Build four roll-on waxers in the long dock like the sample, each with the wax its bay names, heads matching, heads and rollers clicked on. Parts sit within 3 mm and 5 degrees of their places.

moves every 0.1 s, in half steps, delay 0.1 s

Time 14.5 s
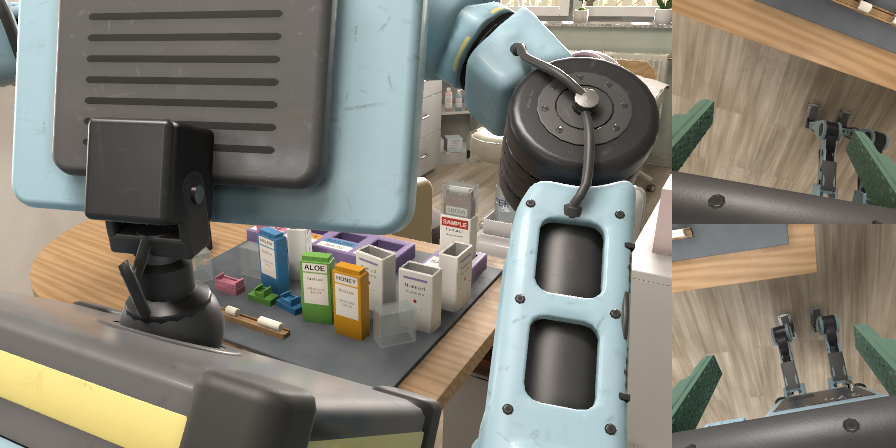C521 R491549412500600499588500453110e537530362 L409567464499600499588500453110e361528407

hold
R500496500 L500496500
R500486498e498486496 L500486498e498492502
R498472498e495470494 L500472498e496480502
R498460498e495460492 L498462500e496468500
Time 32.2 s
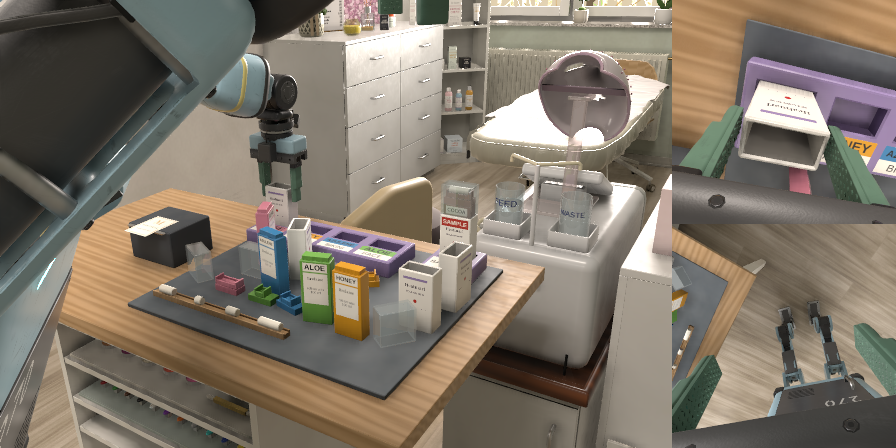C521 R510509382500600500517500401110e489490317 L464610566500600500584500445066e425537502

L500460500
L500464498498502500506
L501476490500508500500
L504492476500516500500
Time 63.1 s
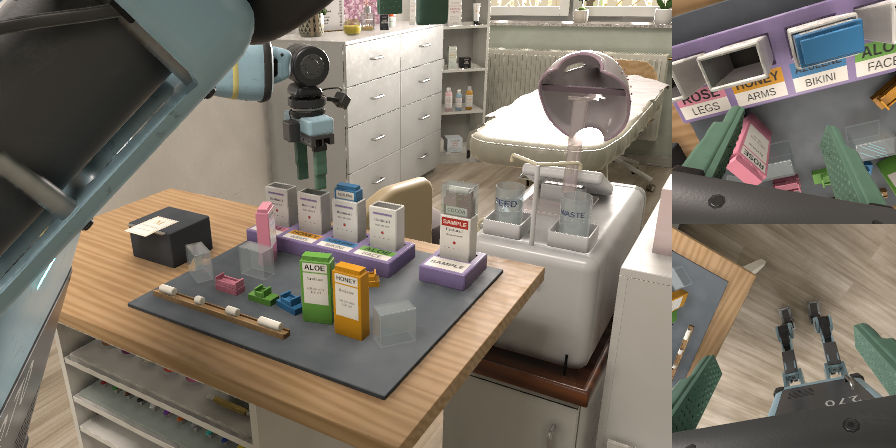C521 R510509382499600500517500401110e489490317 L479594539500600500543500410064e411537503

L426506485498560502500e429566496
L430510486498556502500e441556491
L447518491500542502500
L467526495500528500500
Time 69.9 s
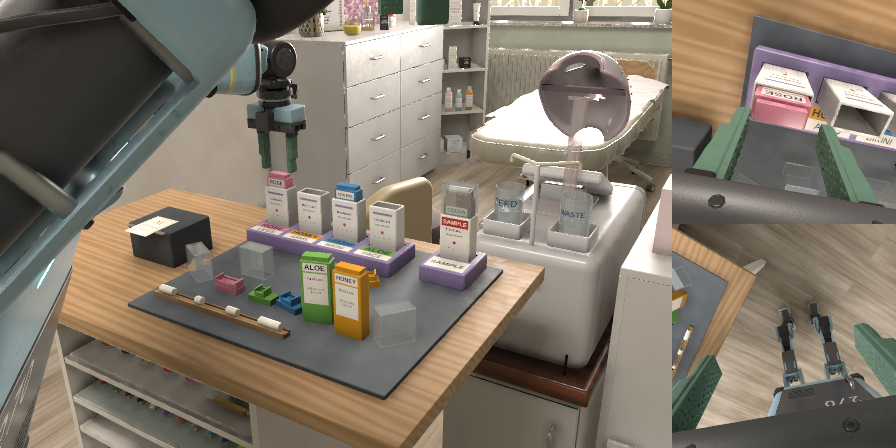C521 R510509382499600500517500401110e489490317 L464594564499600500584501445055e419536503

L515500424500492500500e436522506
L522500408500492498500
L523502398498492500500
L524500393498490500500
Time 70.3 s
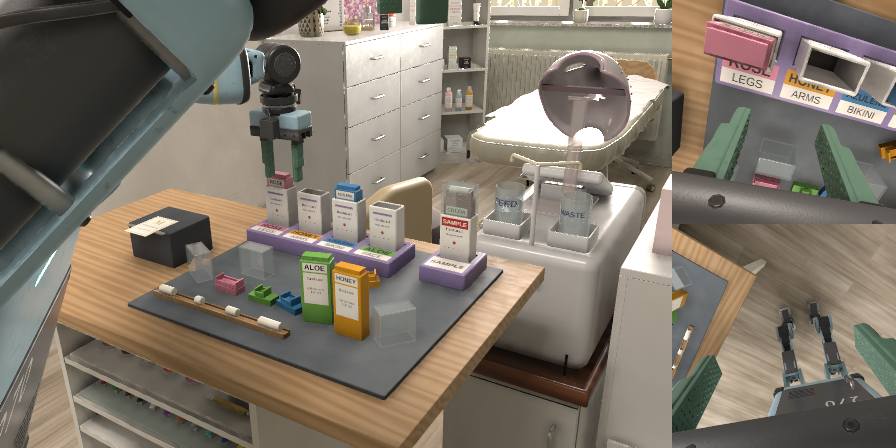C521 R510509382500600500517500401110e489490317 L469594544499600500587501450055e404542504

L526500391498490500500
L524502391498490500500
L524502391498490500500
L524502391498492500500
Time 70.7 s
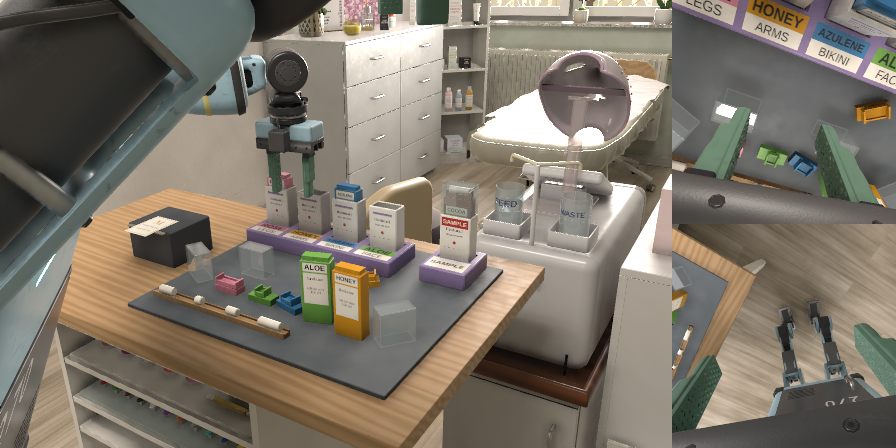C521 R510509382500600500517500401110e489490317 L474594523499600501590501457055e400545504

L524502391498492500500
L524502391498490500500
L524502391498490500500
L524504393498492500500
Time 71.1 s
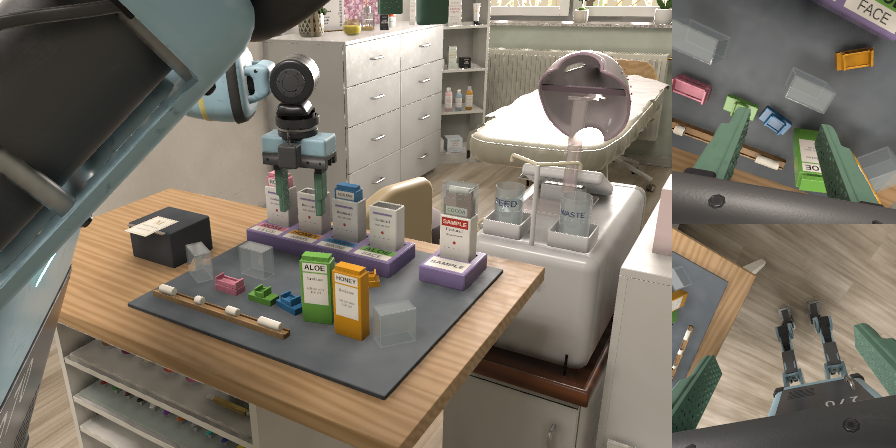C521 R510509382500600500517500401110e489490317 L479594500499600501593501463055e402543504

L525506395498492500500
L520516416496492500500
L513528443498494500500
L505524469
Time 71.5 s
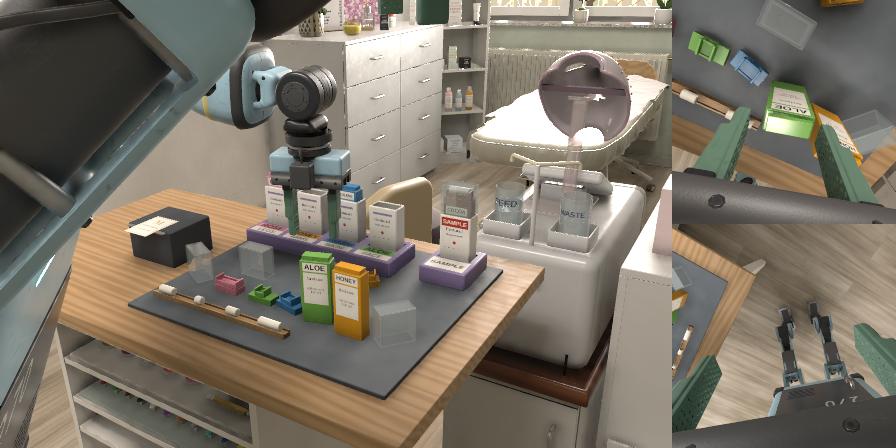C521 R510509382500600500517500401110e489490317 L484596480499600501595501469055e411537504

L501510490498500500500
hold
hold
L500532500
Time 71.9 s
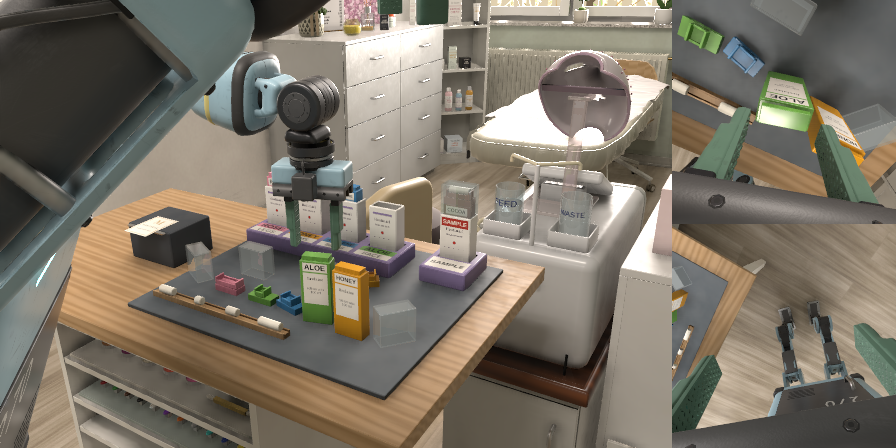C521 R510509382500600500517500401110e489490317 L485598477499600500595501469055e413535503

L500560500
L502548502
L502522502
L500508500
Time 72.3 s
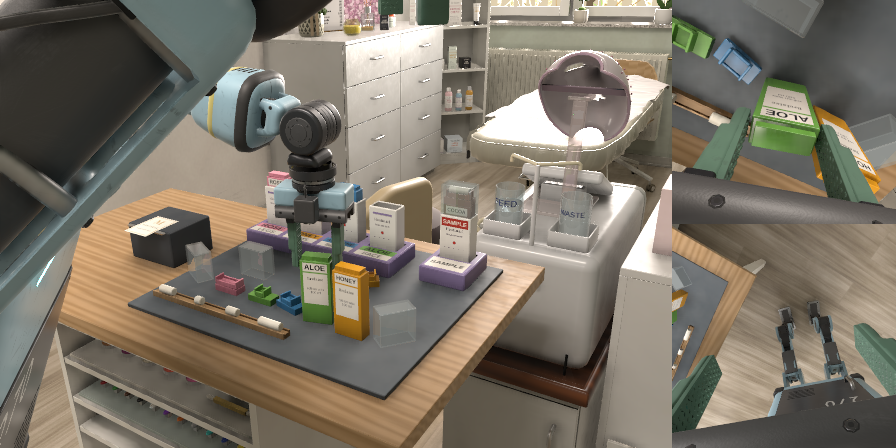C521 R510509382500600500517500401110e489490317 L485607478499600500595501469055e415536503

hold
hold
L500500500500498500492
Le498506502
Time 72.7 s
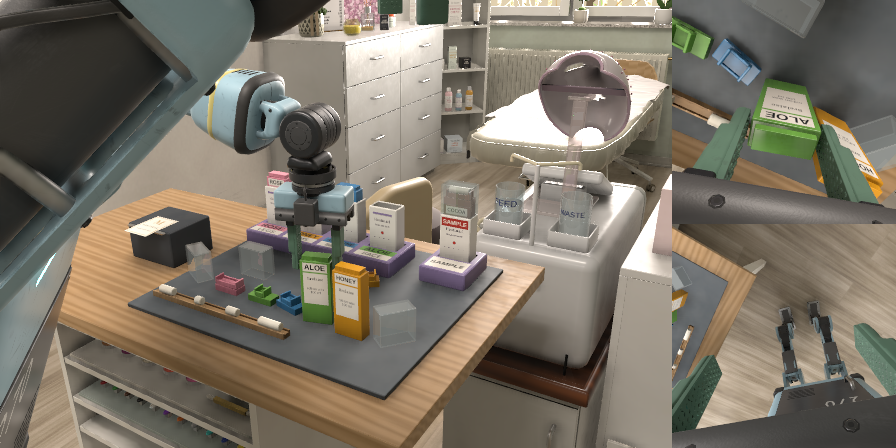C521 R510509382500600500517500401110e489490317 L485608478499600500595501469055e415536503

L500500500500500500500
hold
hold
hold
L500484500
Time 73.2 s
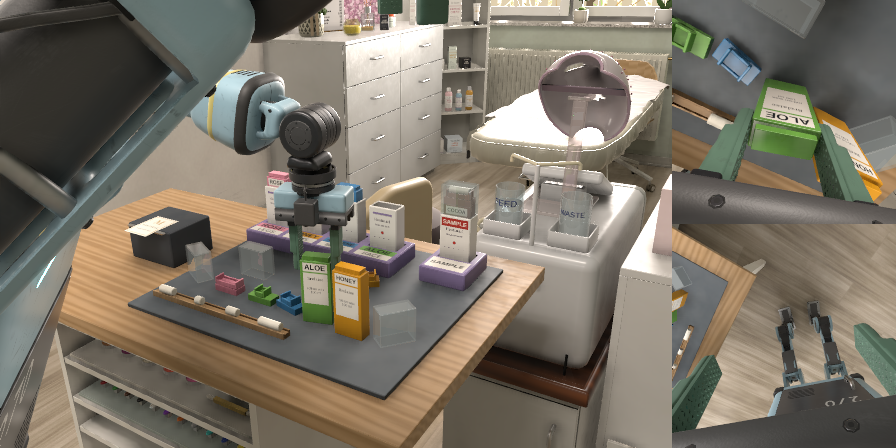C521 R510509382500600500517500401110e489490317 L485608478499600500595501470050e415537503

L500464500
L500436500
L502414502
L509406513500502500500
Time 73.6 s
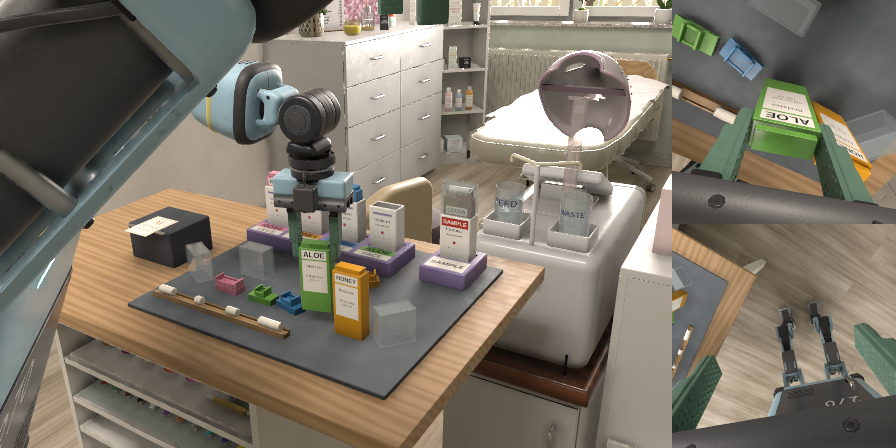C521 R510509382500600500517500401110e489490317 L485598478499600500595501470050e413535503

L519408530500506500500
L531424551500508500500
L540444569500510500500e526478494
L547470580500512500500e532482493
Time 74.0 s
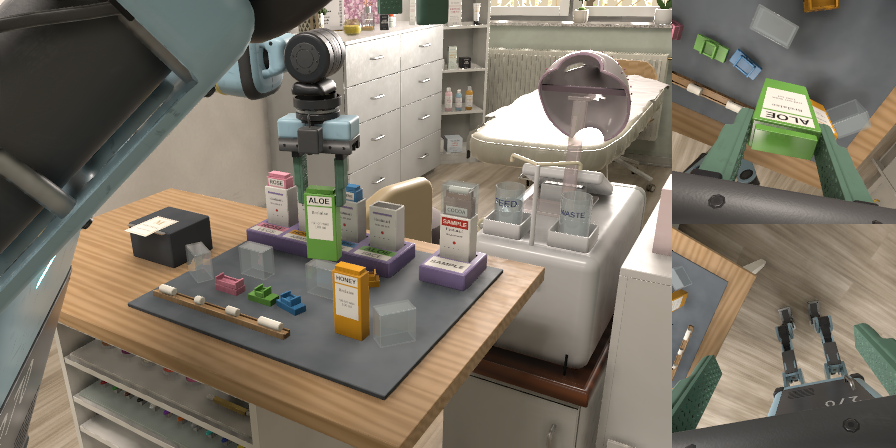C521 R510509382500600500517500401110e489490317 L490580486500600500594500465050e416530502

L550490586500512500500e541484492
L552498590502514500500e543478488
L552502590502514500500e553482485
L550502590502512500500
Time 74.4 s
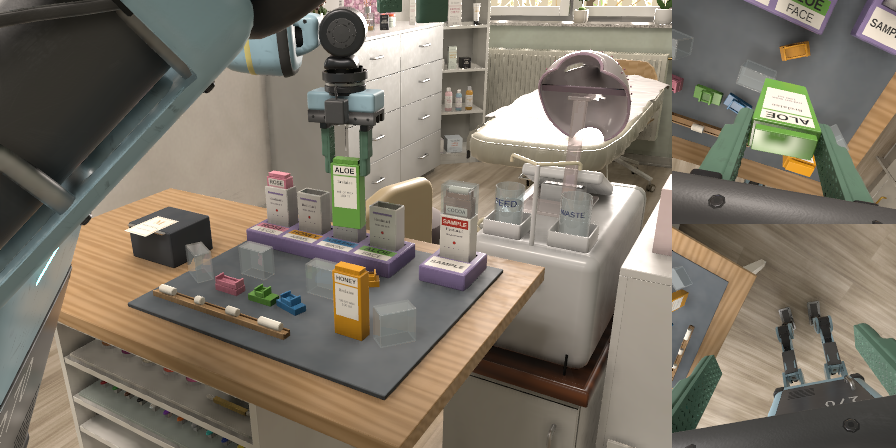C521 R510509382500600500517500401110e489490317 L500577505499600500590501456050e426526500

L552500588502512498500
L545500578502512500500
L538500569502510500500
L533502557502508500500
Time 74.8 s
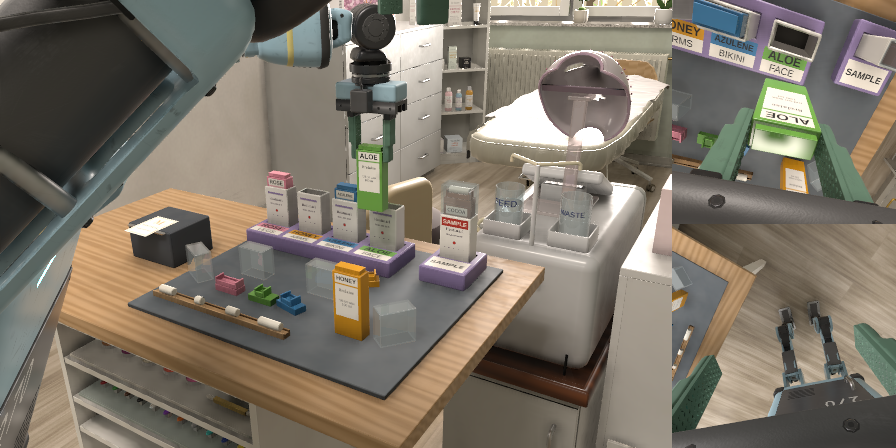C521 R510509382500600500517500401110e489490317 L511577523499600499586501448050e442524494

L526502544502508500500
L519502530
hold
L502500504
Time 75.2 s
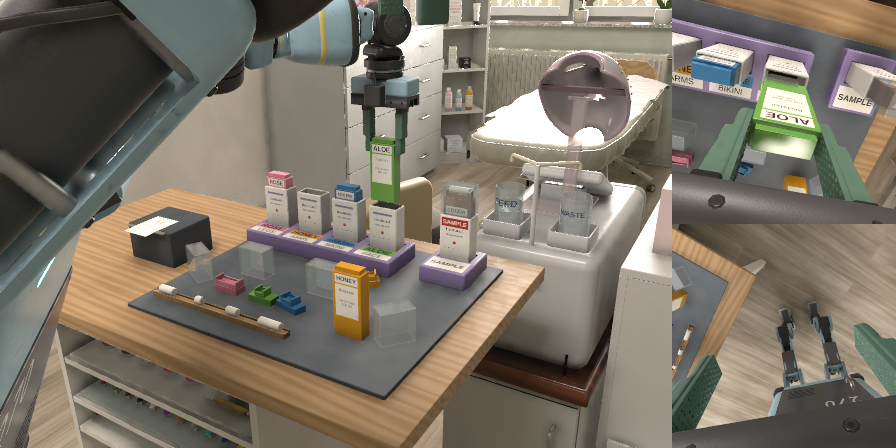C521 R510509382500600500517500401110e489490317 L515577532499600500583501445050e452526489

hold
hold
L500510500
L500518500
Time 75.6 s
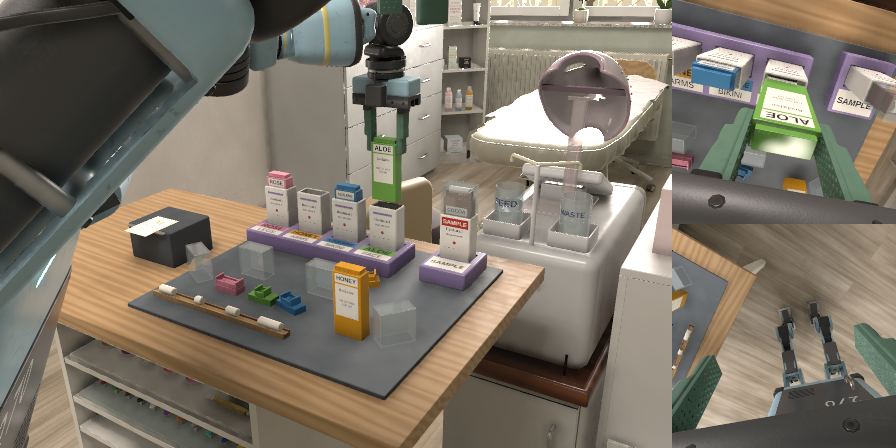C521 R510509382500600500517500401110e489490317 L516577532499600500583501445050e452527489

L498526500
L500532500
L500548500
L500564500
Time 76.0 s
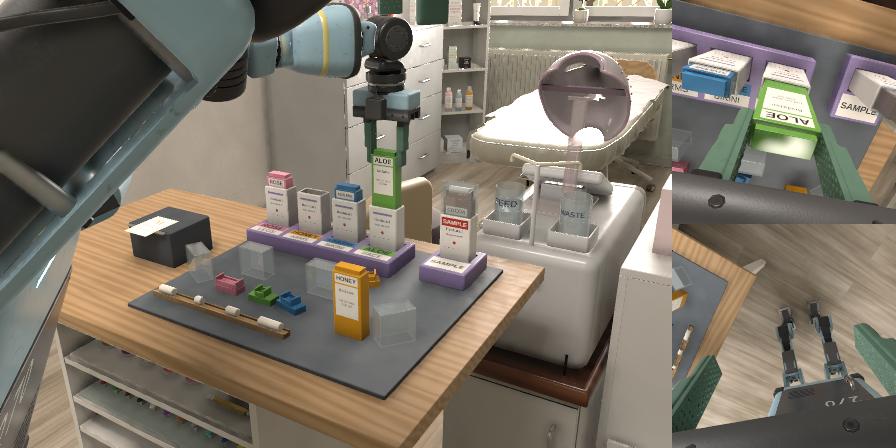C521 R510509382500600500517500401110e489490317 L516585532499600500583501445050e451530491

L500572500
L500568500
L500552500
L500532500
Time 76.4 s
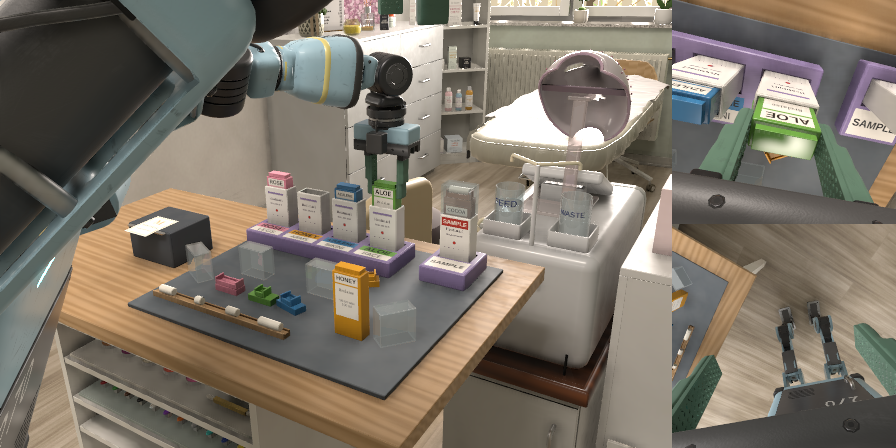C521 R510509382500600500517500401110e489490317 L516599532499600500583501445050e451535491

L500514500
hold
hold
L500500500500500500510
L500500500500500500508
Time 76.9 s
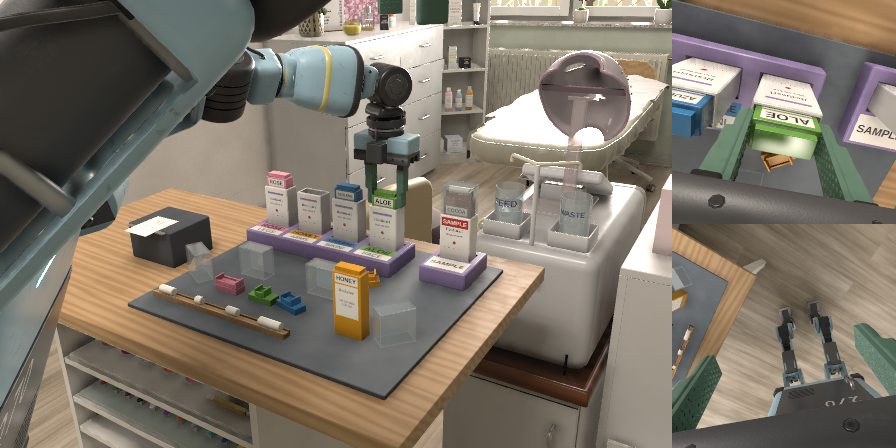C521 R510509382500600500517500401110e489490317 L516602532499600500583501445050e451537492

hold
hold
hold
hold
L500484500
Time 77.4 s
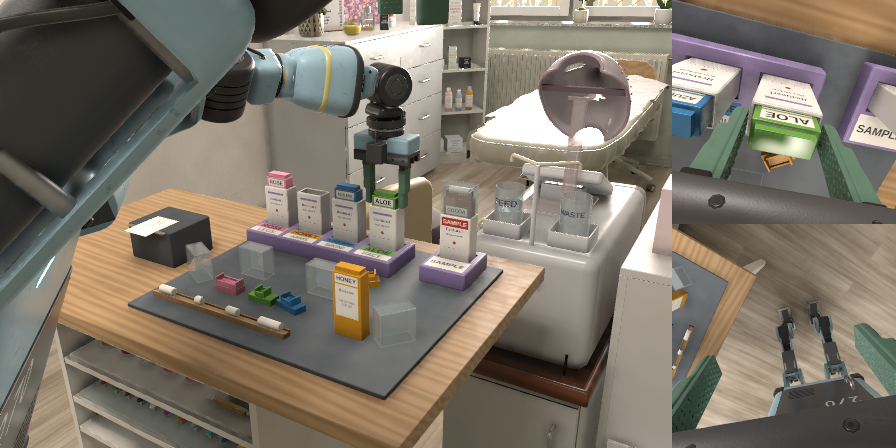C521 R510509382500600500517500401110e489490317 L516602532499600500583501445058e451537492

L500468500
L500462498
L498464496
L492478479
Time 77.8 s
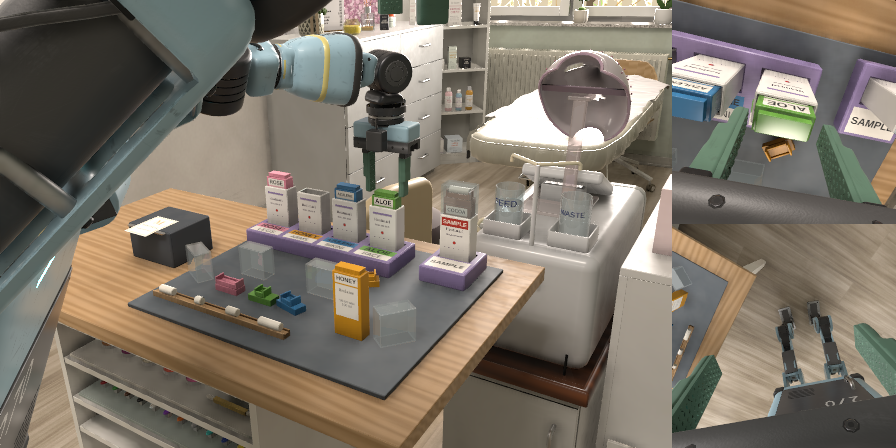C521 R510509382500600500517500401110e489490317 L515594532499600500583501445058e450533492

L488494457500500500506
L480500434
L474500416
L473500404
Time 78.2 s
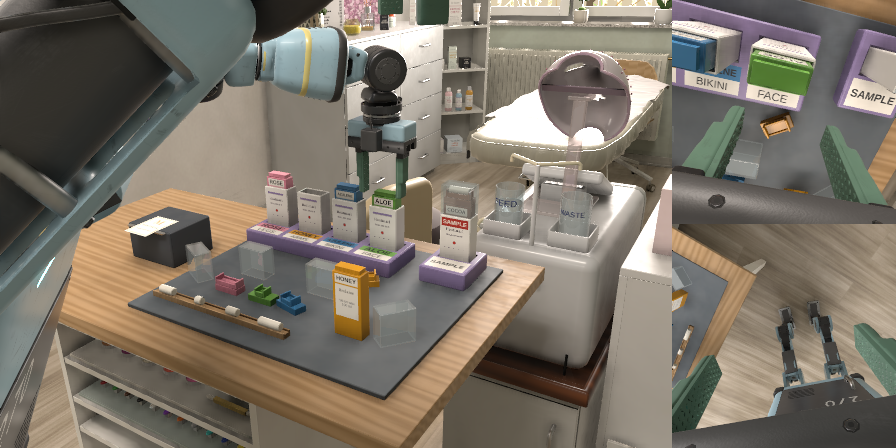C521 R510509382499600500517500401110e489490317 L511594518499600501583501445064e439529497

L471500398
L470500396e461504514
L470502396
L470502396
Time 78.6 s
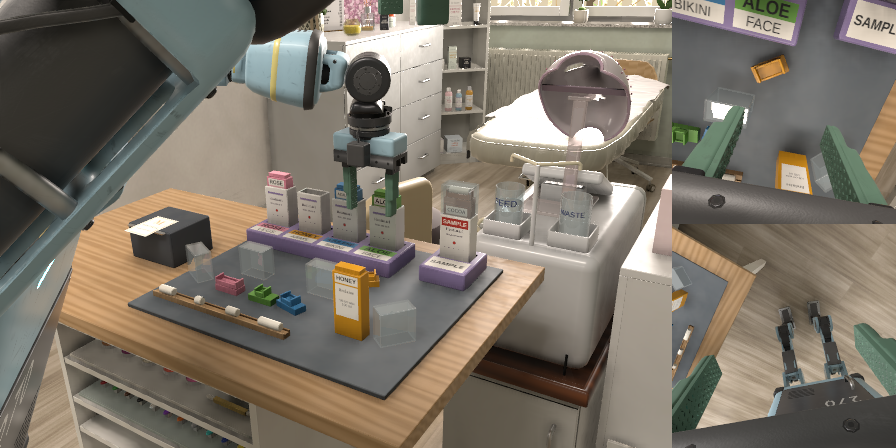C521 R510510382499600500517500401110e489490317 L505594496499600501583501445064e430529500

L470498396
L471502398
L473508404
L477518424
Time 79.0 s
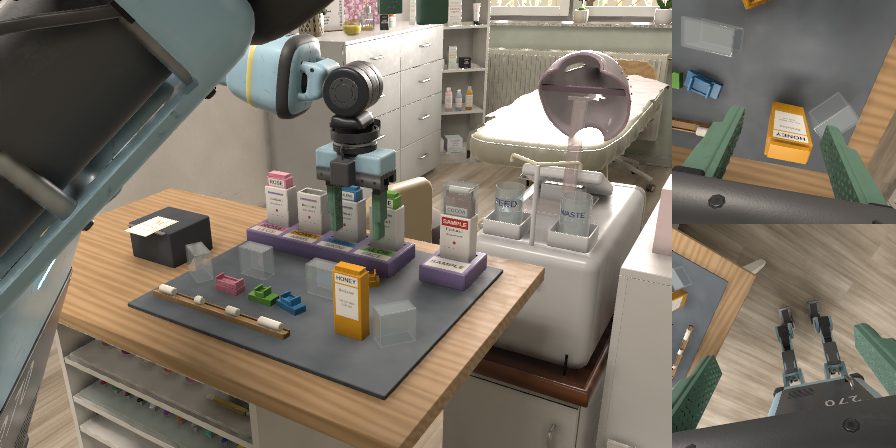C521 R510509382500600500517500401110e489490317 L499595473500600501583501445064e429527500

L485526449
L494522474
hold
hold
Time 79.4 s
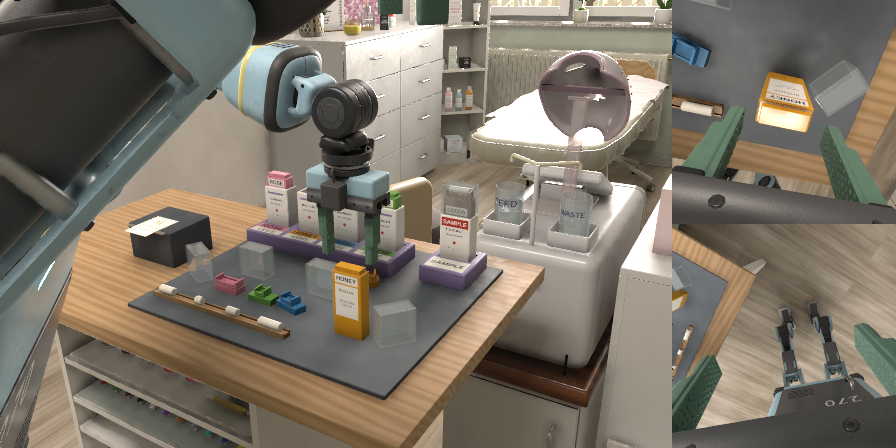C521 R510509382500600500517500401110e489490317 L497599466500600501583501445064e430527499

L500500500
L500502500
L500526500e506516501
L500556500
L500552500
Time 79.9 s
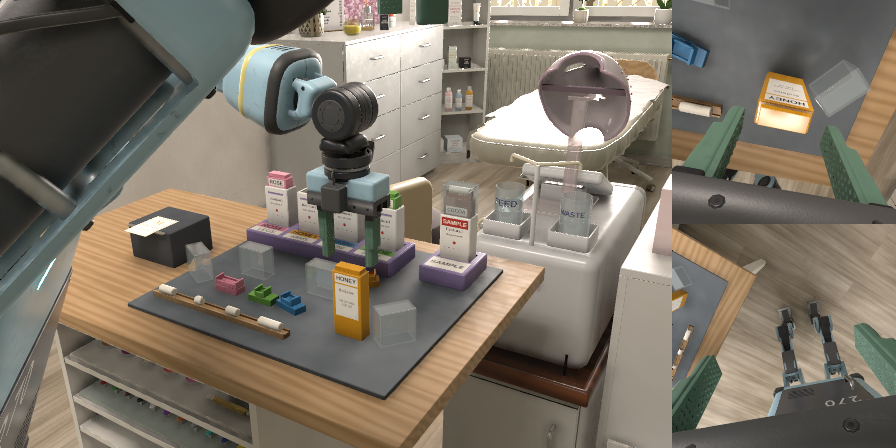C521 R510509382500600500517500401110e489490317 L497602466499600501583501445064e431530499

L500526500
L500508500
hold
hold
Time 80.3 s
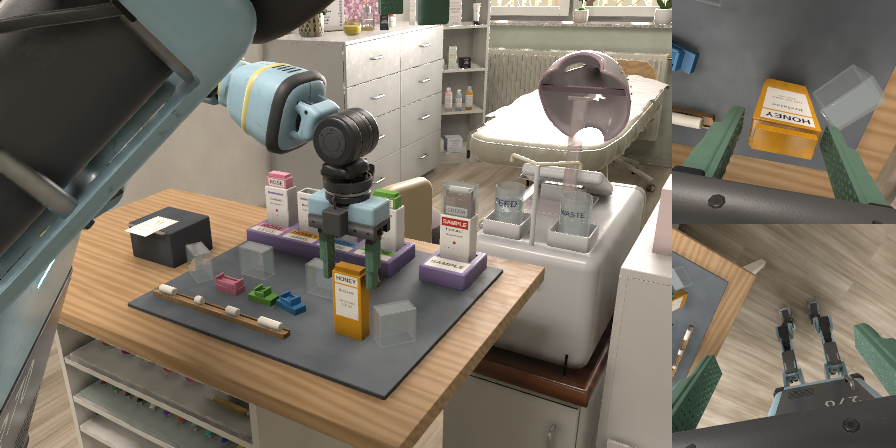C521 R510509382500600500517500401110e489490317 L497608466499600501583501445064e432530499

L500500500500500500483
hold
hold
hold
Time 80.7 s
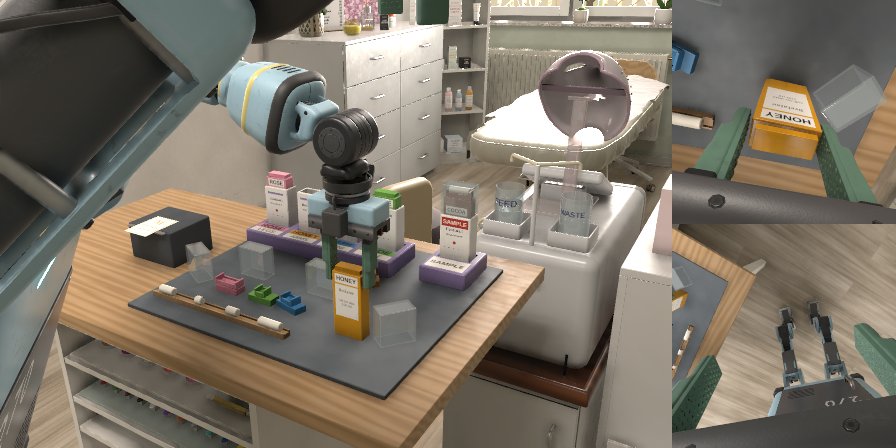C521 R510509382500600500517500401110e489490317 L497608466499600501583501445050e432530499

hold
hold
L500482500
L500462500
L500432500
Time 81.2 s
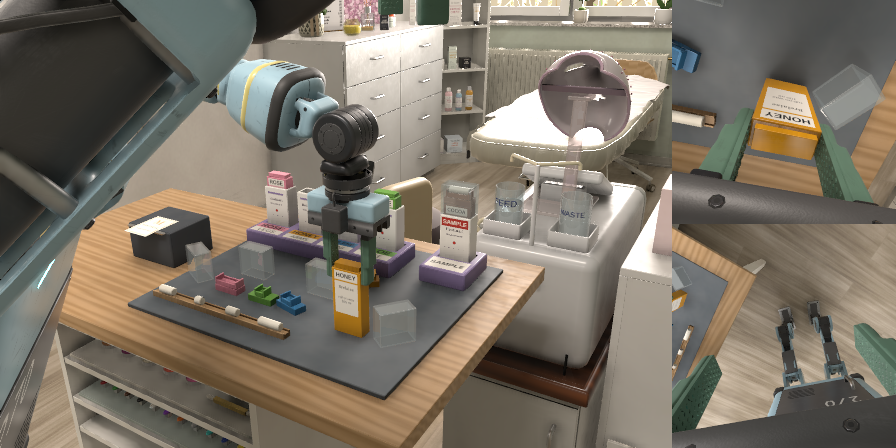C521 R510509382500600500517500401110e489490317 L497604466499600501583501445050e431529499

L500408500
L500396504
L499398510e484480499
L495408533
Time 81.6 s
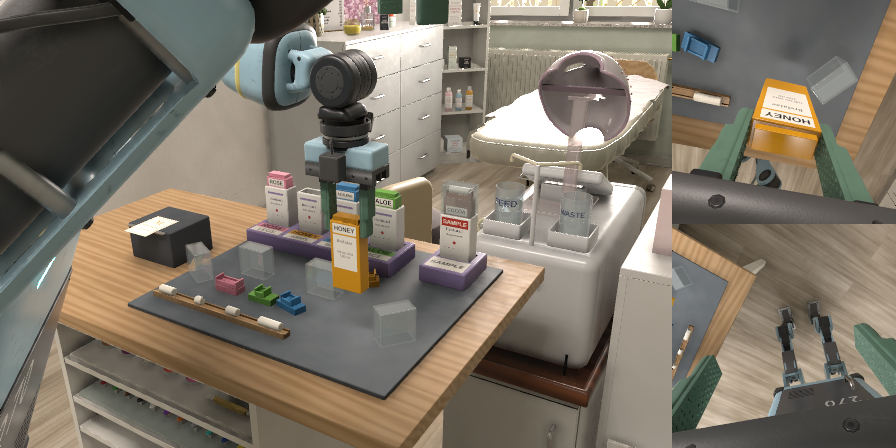C521 R510509382500600500517500401110e489490317 L497583467500600500583501445050e428524499

L489422559
L486448584
L483476598
L481494604
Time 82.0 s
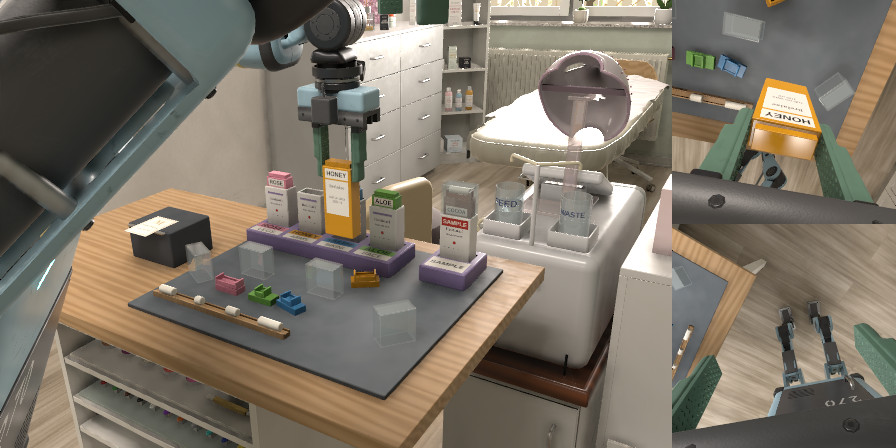C521 R510509382500600500517500401110e489490317 L494571484499600500583501444050e420525501

L481498604
L482500606
L482500606
L484500606
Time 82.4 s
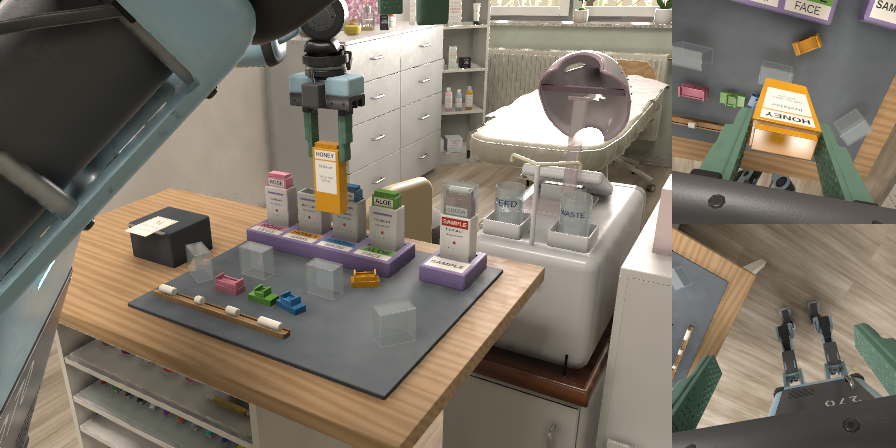C521 R510509382500600500517500401110e489490317 L490571507499600499583500444050e415529502

L484502606
L482502606e506508501
L482500606
L482500606
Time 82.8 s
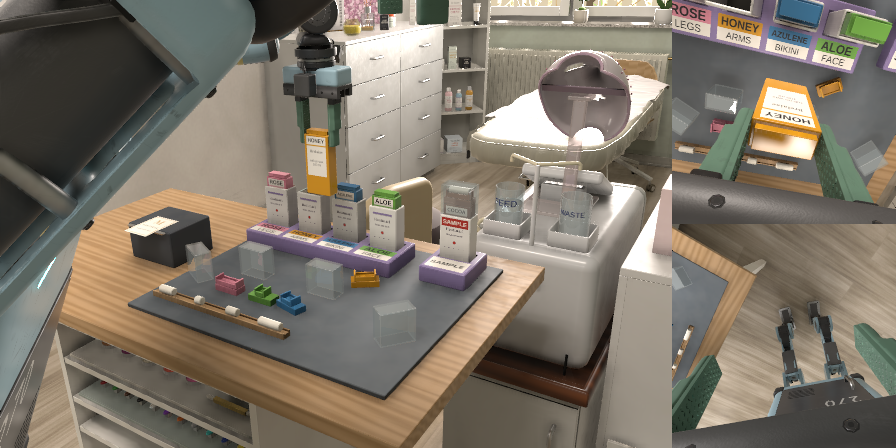C521 R510509382500600500517500401110e489490317 L486571527499600499583500445050e415530502

L483502604
L487510596
L489518583
L493528557
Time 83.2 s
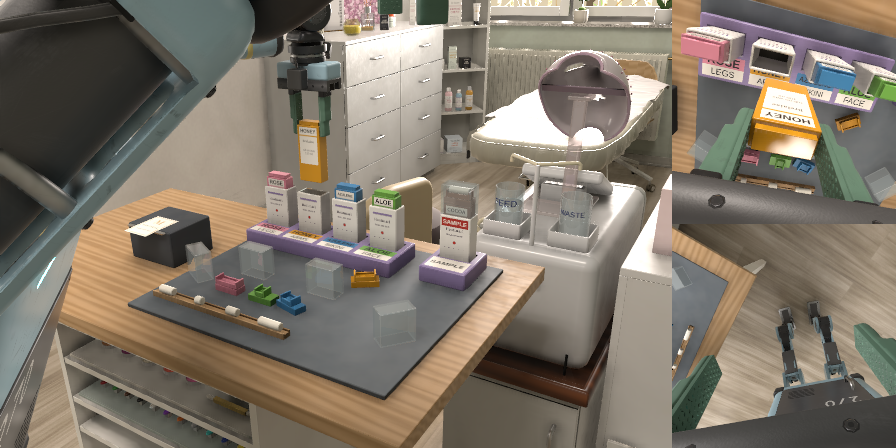C521 R510509382500600500517500401110e489490317 L482572549499600499583500445050e422528501

L497532528
L499520510
L500506504
hold
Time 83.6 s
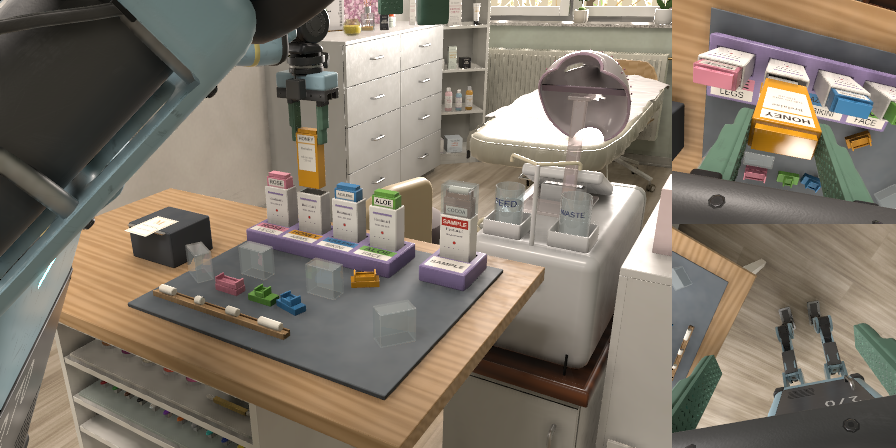C521 R510509382500600500517500401110e489490317 L480577555499600500583501445050e427529500

hold
hold
hold
L502508498
L502518498
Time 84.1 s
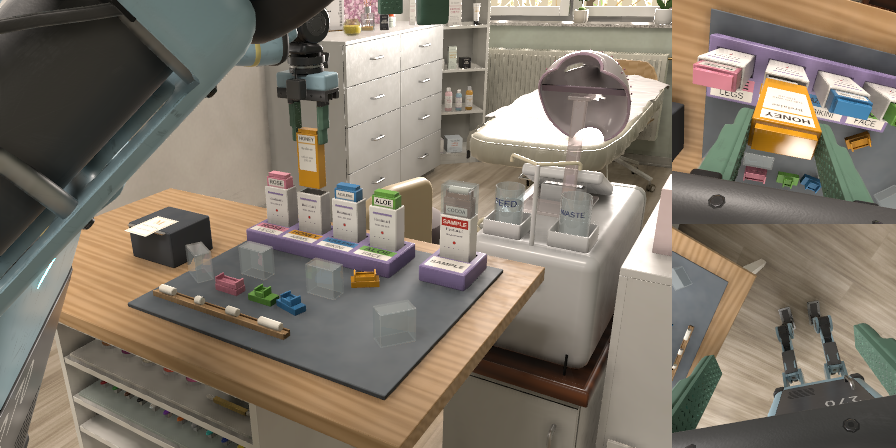C521 R510509382500600500517500401110e489490317 L481577555499600500583501445050e428529500

L500524498
L500530500
L500548500
L500566500
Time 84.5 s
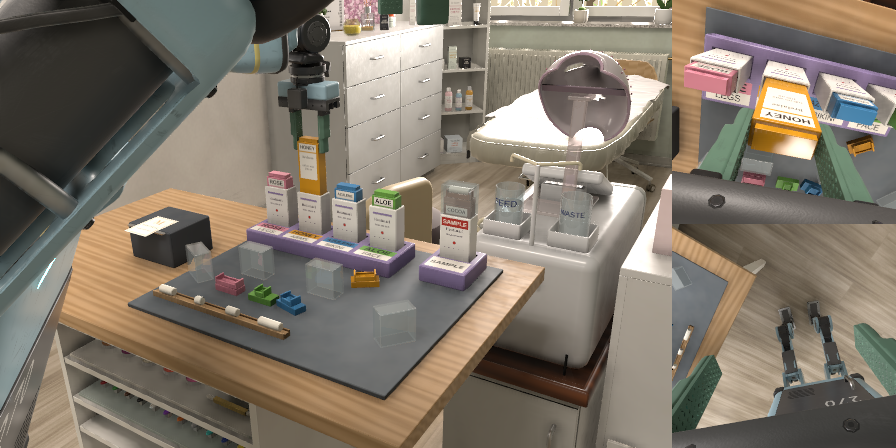C521 R510509382500600500517500401110e489490317 L481583555499600500583501445050e427531501

L500572500
L500568500
L500552500
L500534500
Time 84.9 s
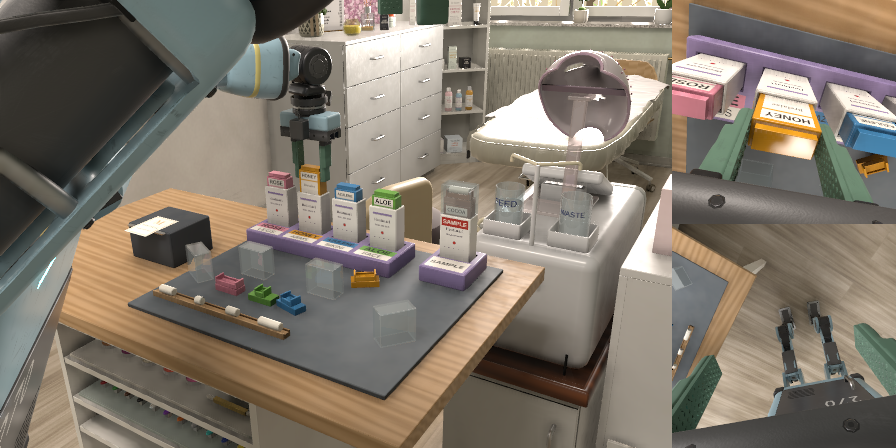C521 R510509382500600500517500401110e489490317 L481598555499600500583501444050e426536502

L500514500
hold
L500500500
hold
L500500500500500500510
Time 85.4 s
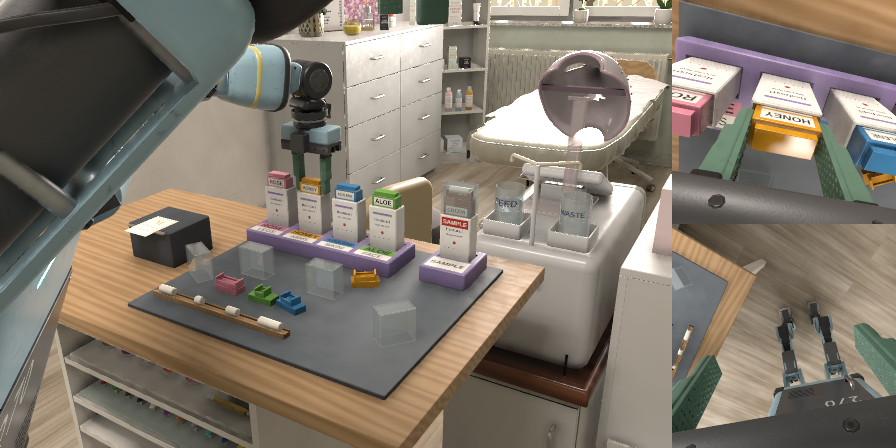C521 R510509382500600500517500401110e489490317 L481602555499600500583501445050e427537502

L500500500500500500508
hold
hold
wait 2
L500484500
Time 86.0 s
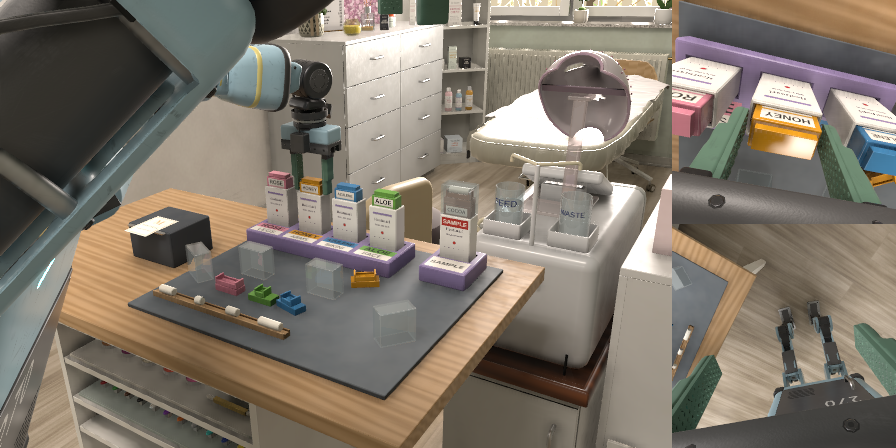C521 R510509382500600500517500401110e489490317 L481602555499600500583501444058e427537502

L500468500
L500460500
L498464498
L493478489
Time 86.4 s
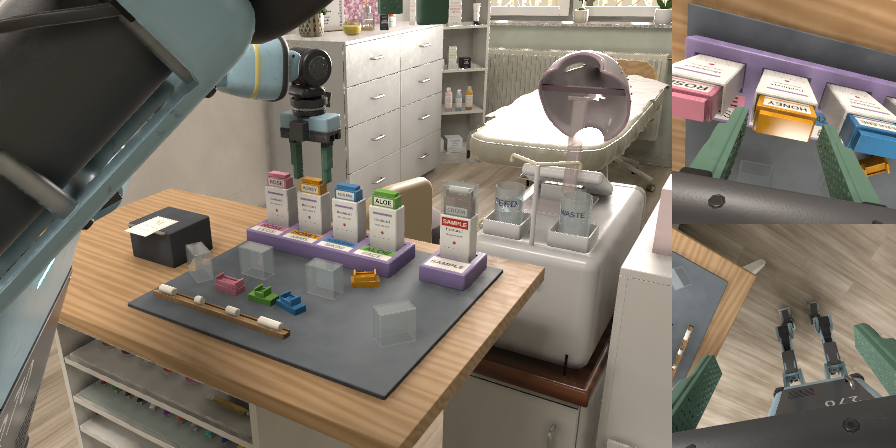C521 R510509382500600500517500401110e489490317 L481595555499600500583501445058e426535501

L484494477500500500506
L466500459
L452500440
L445502427
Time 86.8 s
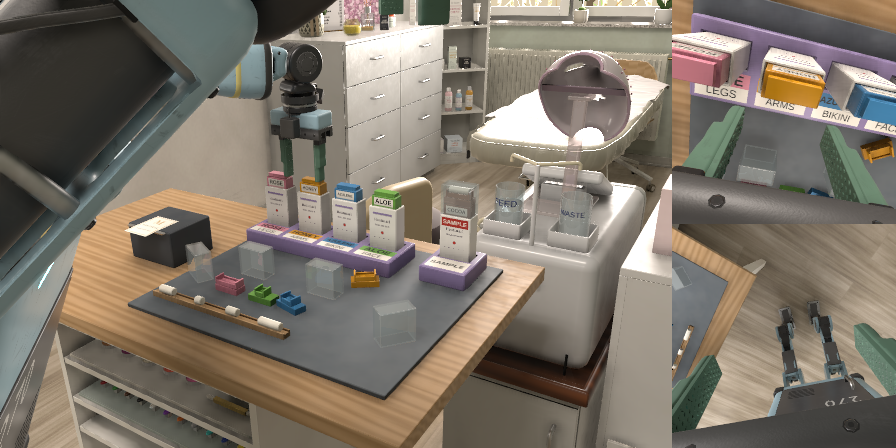C521 R510509382499600500517500401110e489490317 L474594546499600500583501444064e410538504

L438502417
L436502413e411572490
L434504414
L434520418
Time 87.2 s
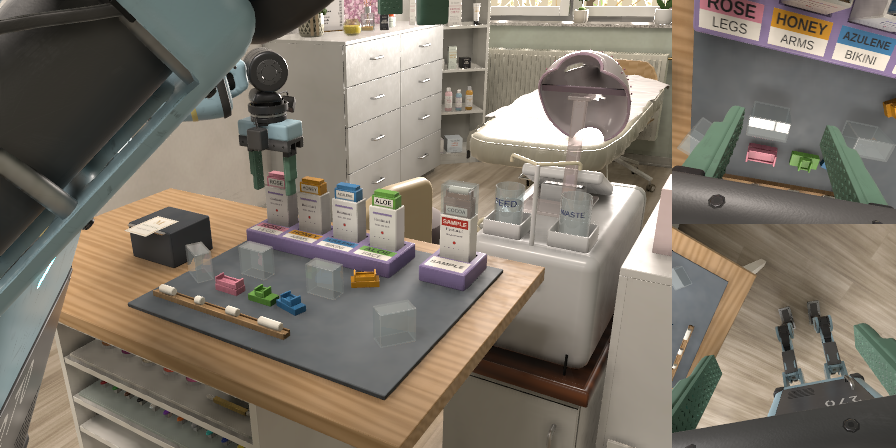C521 R510509382499600500517500401110e489490317 L461595527500600501583501444064e390554501

L441542423
L445560429
L450572434
L459564447
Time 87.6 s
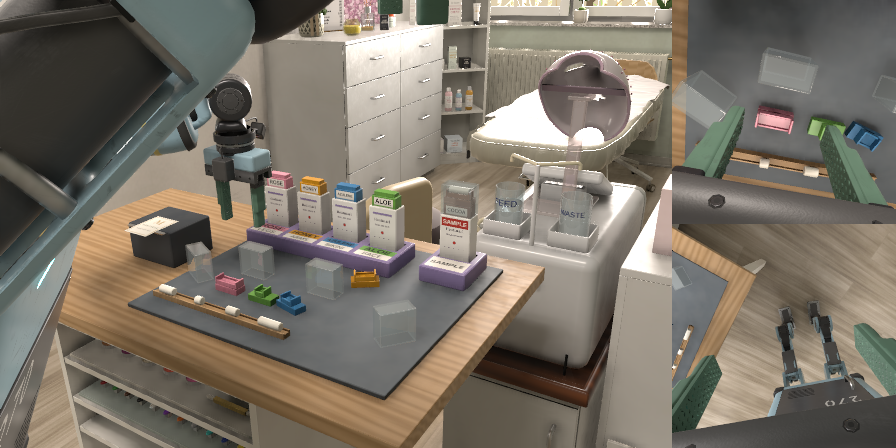C521 R510509382499600500517500401110e489490317 L449607511500600501583501444064e376567494

L470548461
L482530476
hold
hold
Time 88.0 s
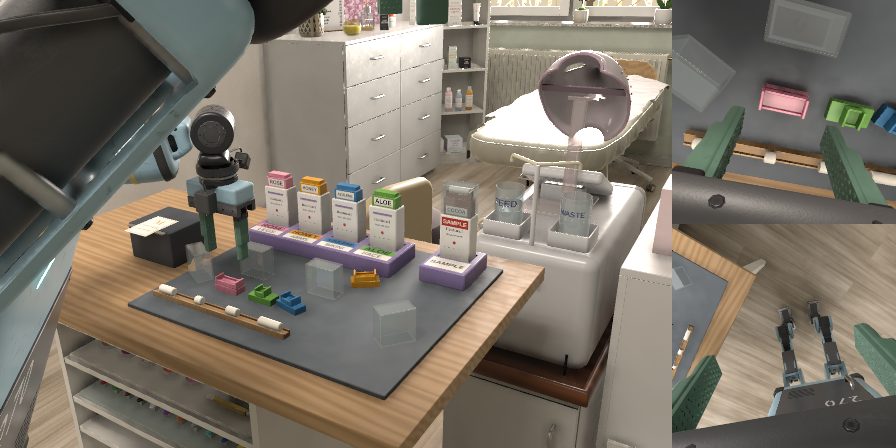C521 R510509382500600500517500401110e489490317 L445613505500600500583500444064e371571490

hold
hold
L500536500
L500572502e493504495
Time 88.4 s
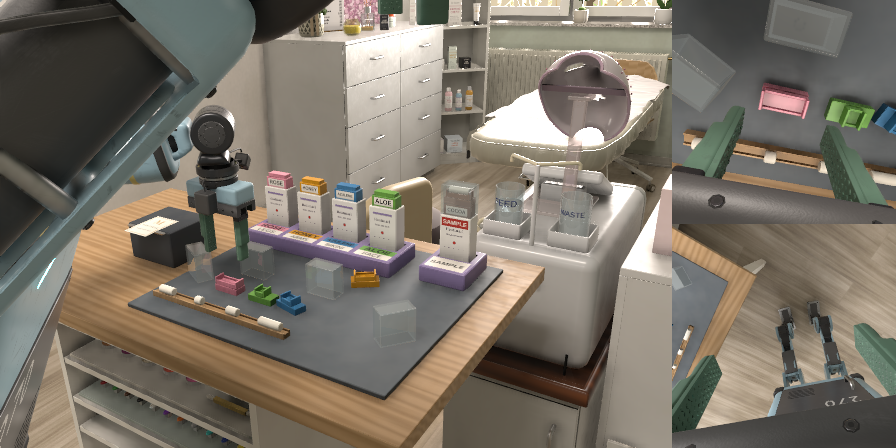C521 R510509382500600500517500401110e489490317 L445616505500600500583500444064e371571490

L498576502e493504495
L498560500e496504496
L500536498
L500514500
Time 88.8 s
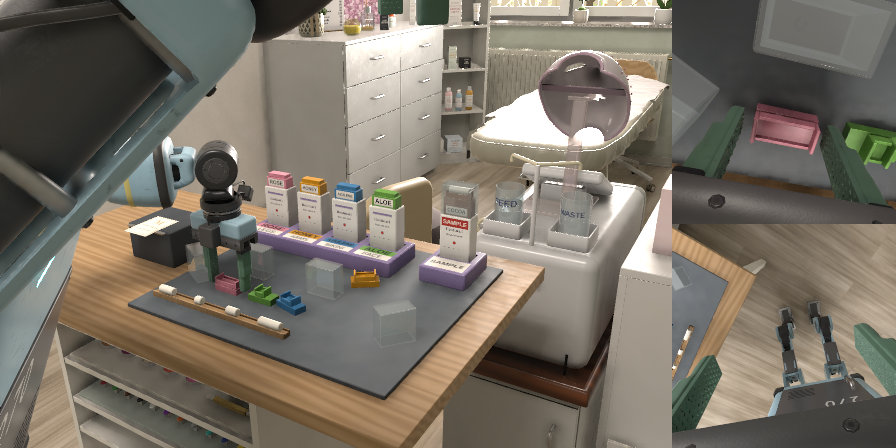C521 R510509382499600500517500401110e489490317 L445630505499600500583500444064e370572489

hold
hold
L500500500500500500475
hold
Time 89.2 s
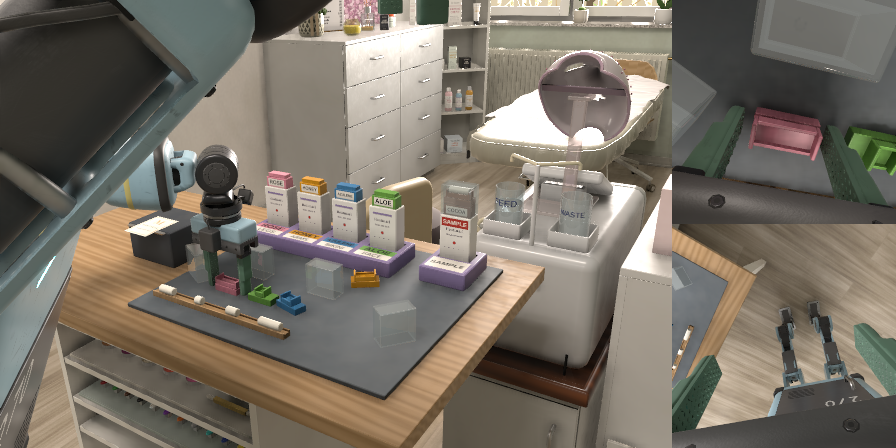C521 R510509382500600500517500401110e489490317 L445630505500600500583500444057e370572489

hold
hold
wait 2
L500486500
L502468504
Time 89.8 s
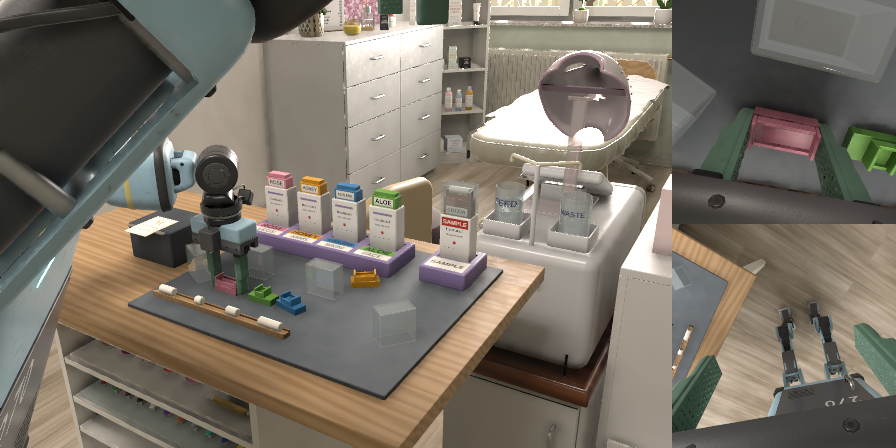C521 R510509382500600500517500401110e489490317 L445630505500600500583500444049e370572489

L506446518
L511428533
L516422549
L522426560
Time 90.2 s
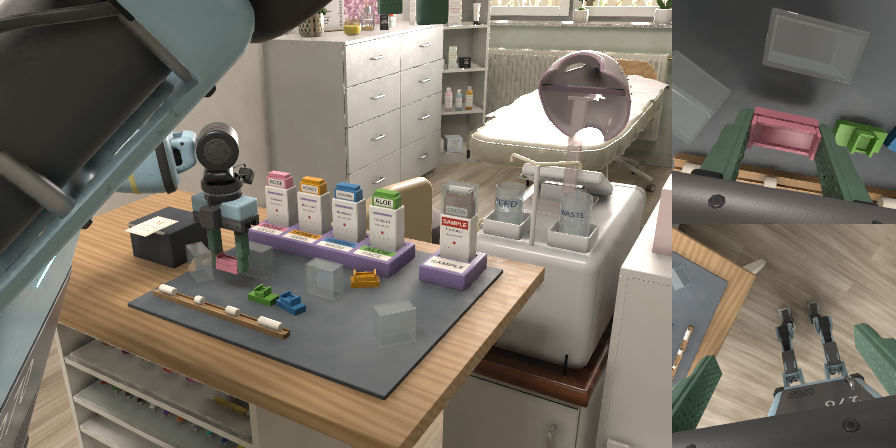C521 R510509382500600500517500401110e489490317 L447617510500600500583500444049e373569492

L522428566500500500500
L522430566
L522434568
L523442574
